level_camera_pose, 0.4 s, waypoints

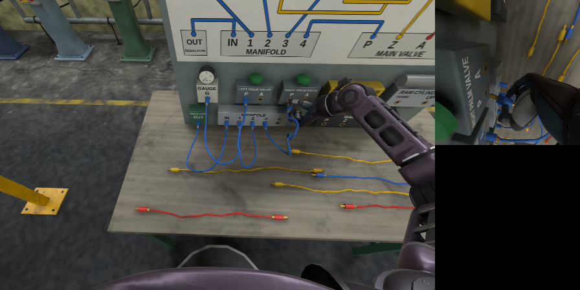R 226 459 453, -78 23 59, 17 97 -16, 4, tips 14 26 90, 16 47 94, 5 38 52, -9 37 47, -18 36 42. Base. Head 2 56. Camera 1446, 0 83 56, 100 0 0
R556615363422523559517597484004t500500500i500500500m500500500r500500500l500500500 B500500500 E500500

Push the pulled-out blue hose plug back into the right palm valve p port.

R556615367423523559517597484000t501512495i502484489r500499500l500499501
